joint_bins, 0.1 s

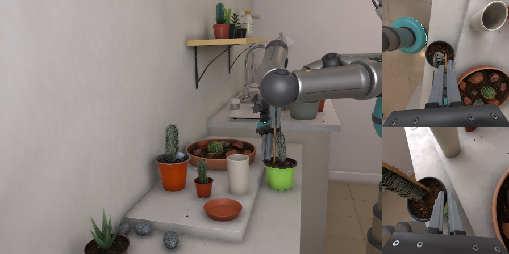R joints 94 -8 -125 64 -16 47 -57, 347 221 60, -37 59 -72, 92 10 -39, 6. L joints 80 69 -63 128 98 -106 17, 304 234 187, 0 0 -100, 67 74 0, 4. Torso joints 255. Camera -331 1132 452, 74 -63 -24, -66 -75 -4

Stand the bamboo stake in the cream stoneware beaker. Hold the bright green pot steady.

128 128 128 128 128 128 128 17 129 128 129 127 129 127 128 14 128
